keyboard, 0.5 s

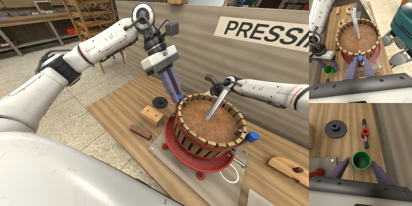R 253 486 456, -30 87 40, 80 0 60, 86. L 85 264 277, 45 81 -38, -64 0 -77, 21. Base. Camera 531, 0 73 68, 100 0 0

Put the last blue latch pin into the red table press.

R> x36 L> f1 z33
